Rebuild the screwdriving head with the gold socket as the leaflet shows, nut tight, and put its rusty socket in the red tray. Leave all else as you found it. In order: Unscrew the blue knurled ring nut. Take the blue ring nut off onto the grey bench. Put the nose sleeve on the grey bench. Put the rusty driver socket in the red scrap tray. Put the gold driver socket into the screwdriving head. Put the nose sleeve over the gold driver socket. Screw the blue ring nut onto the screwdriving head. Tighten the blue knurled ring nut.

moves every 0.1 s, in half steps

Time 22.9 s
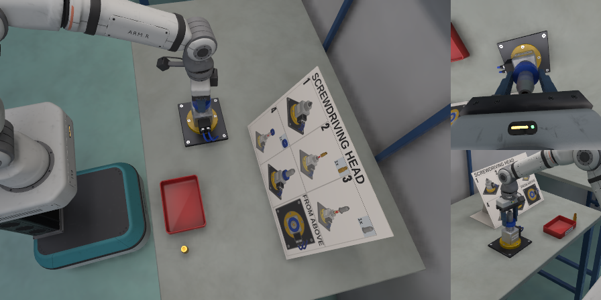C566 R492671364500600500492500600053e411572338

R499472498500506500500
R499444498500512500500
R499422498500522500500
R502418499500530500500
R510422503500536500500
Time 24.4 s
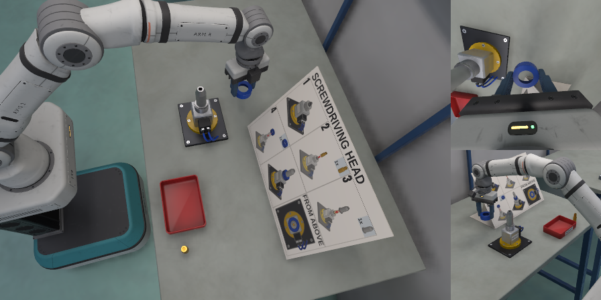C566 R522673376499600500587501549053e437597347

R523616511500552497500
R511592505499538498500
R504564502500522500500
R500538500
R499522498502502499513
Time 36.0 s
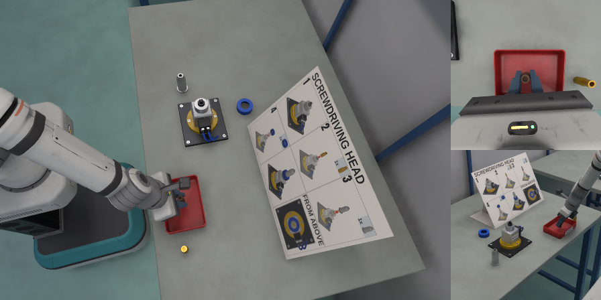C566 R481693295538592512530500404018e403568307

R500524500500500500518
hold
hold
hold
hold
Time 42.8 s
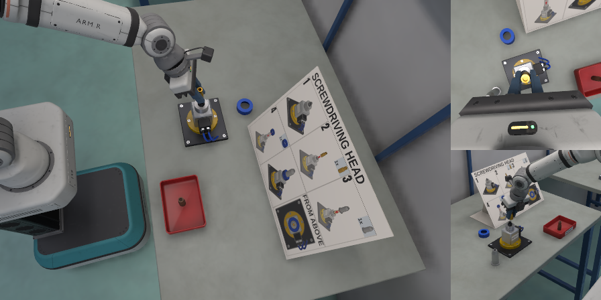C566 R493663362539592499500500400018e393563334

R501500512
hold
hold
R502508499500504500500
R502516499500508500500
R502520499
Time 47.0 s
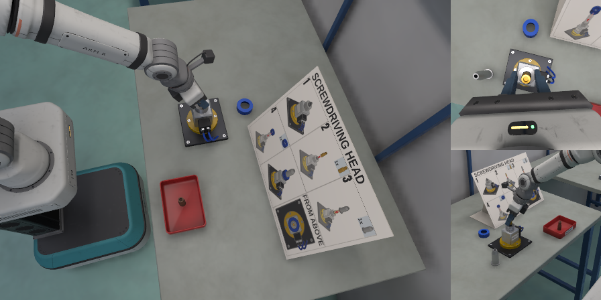C566 R493669364534592520552500414036e396564331

R479442495
R475446506
R467454536
R455468565500498500500
R451494585500496500500
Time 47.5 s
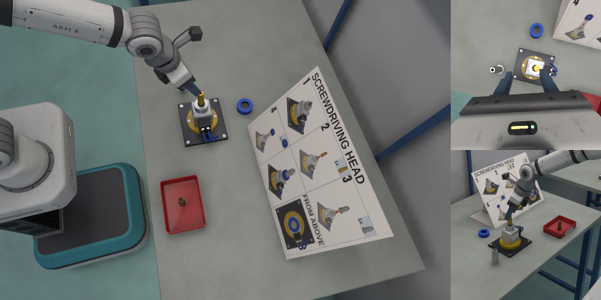C566 R485656370534592520552500415058e385561330

R450522591
R455550587501496502500
R459570577
R470578557500496500500
R477574539
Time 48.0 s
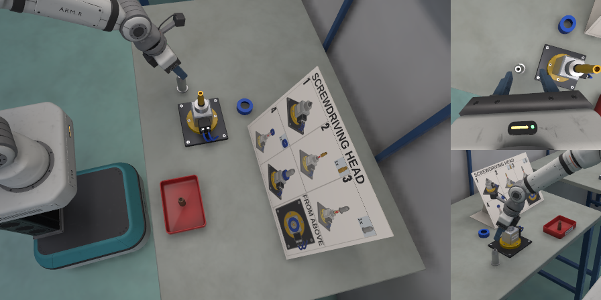C566 R474669391533592521554500416058e388562338

R484558526
R490544517
R494524509
hold
hold
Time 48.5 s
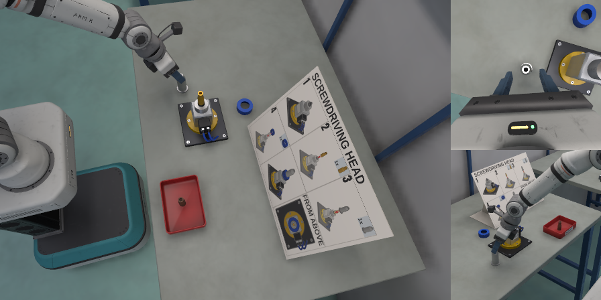C566 R471679395533592521555500416058e392565343

hold
R503524500
R507546503
R512562506
R514562509
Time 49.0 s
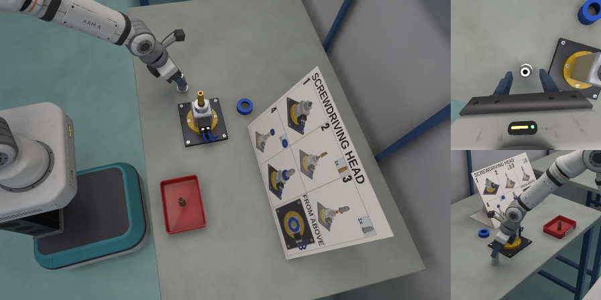C566 R473687396533592521555500416058e397567346

R513554511
R513540511
R509522506502498499500
hold
R499500498500500500500
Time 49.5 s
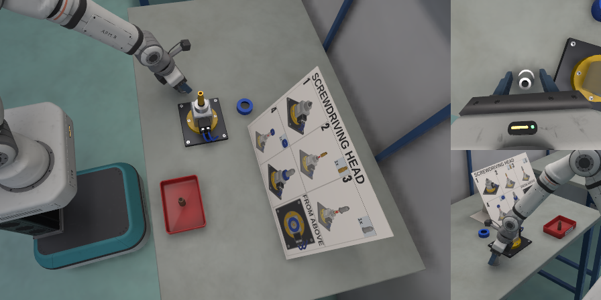C566 R475696398533592522555500417058e404572350

R497498500500500500460
R500498500500500500460
R500498500500500500460
hold
hold
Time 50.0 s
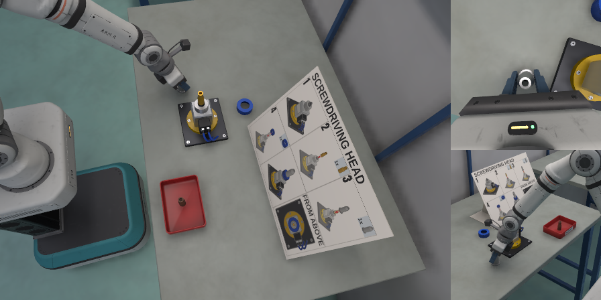C566 R475696398533592522555500417030e404572350

R500500500
hold
hold
R500478500
R500452497500502500500
R505422489500506500500
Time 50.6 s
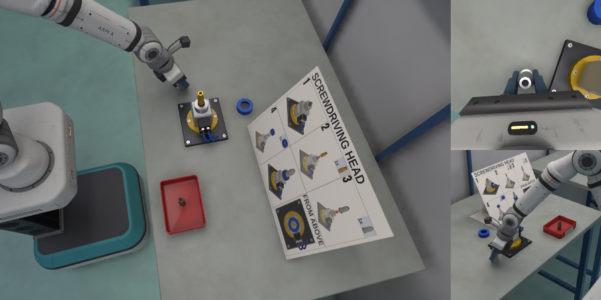C566 R475691398533592522555500417029e401570349

R510404480500510500500
R518396470498512501500
R522396459498514501500
R530402449500516500500
R534408441500518500500
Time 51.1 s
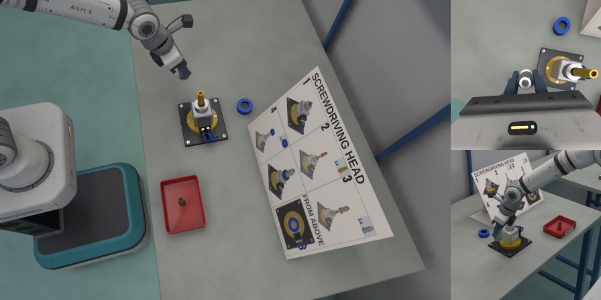C566 R480665389535592518546500411029e390563338

R539416432500518500500
R543428427500516500500
R544452421499514498500
R542476425499512498500
R534502441499510498500
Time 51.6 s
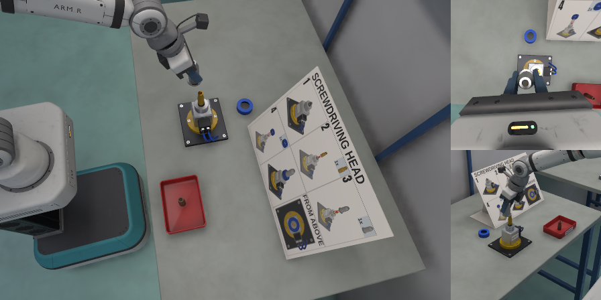C566 R490650370537592513533500406029e387561331

R525516460
R512514479
R503506493500502500500
hold
hold
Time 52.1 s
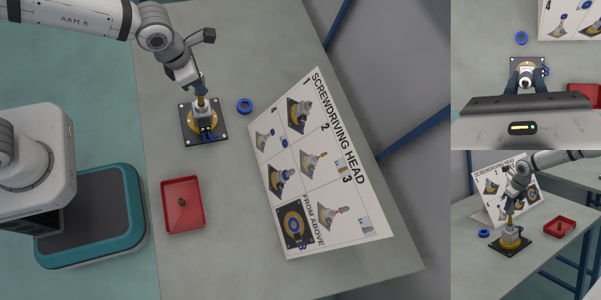C566 R494652364538592512530500405029e389562331

R501518502
R501540502
R501554502
R500552500
R500542500
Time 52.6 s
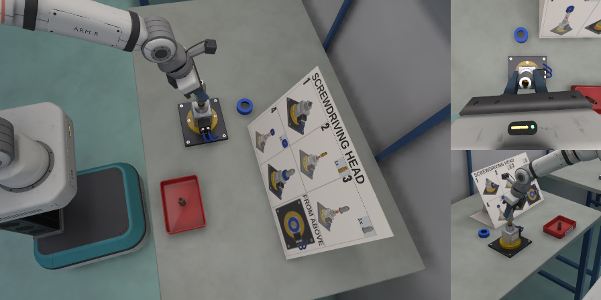C566 R494661364538592512530500405029e393563332

R500534500
R500524500
R497518500500498500519
R498512501
R500504500
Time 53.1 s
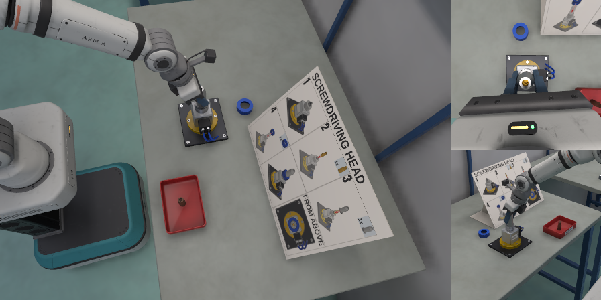C566 R494668364538592512531500405029e396564333

hold
hold
hold
hold
hold
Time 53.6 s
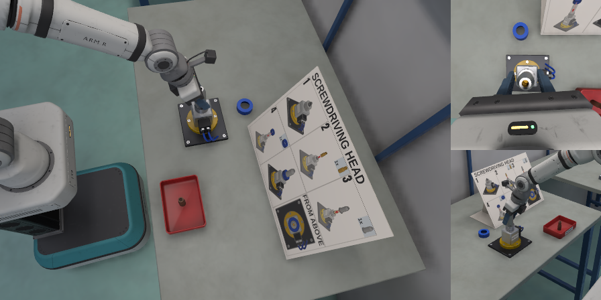C566 R494668364538592512531500405048e396564333

hold
hold
R490474497
R486452495500500500530
R492446499497494500500
R508462504493484497500
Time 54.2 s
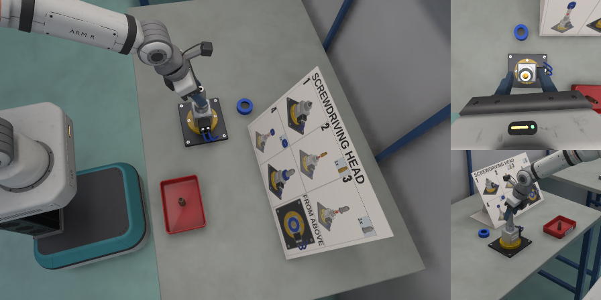C566 R492662364538592512531500405054e391563332

R535488514488470497500
R554510523482460496500
R564528527479450498500
R563534526477444499500
R555534522476442505500
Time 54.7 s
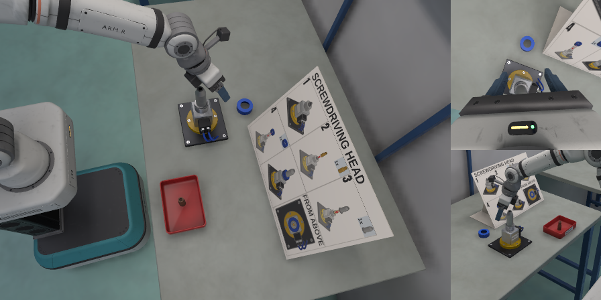C566 R503662369536593512561486422078e404568336

R550536521475442510500
R547540520476444515500
R546542519479444515500
R545544517481442519500
R542546517482442520500
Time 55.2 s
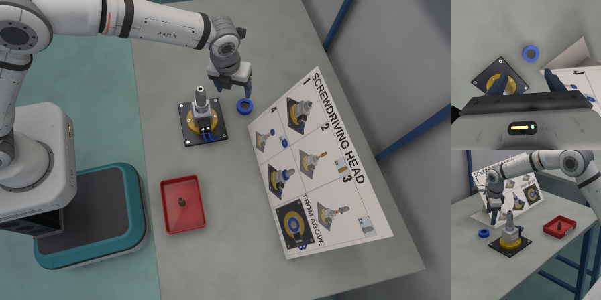C566 R516673374520598507593483466078e424582343

R542550517485446521500
R537552517489450518500
R531548512492460516500
R523540508495470511500
R514522505497484507500
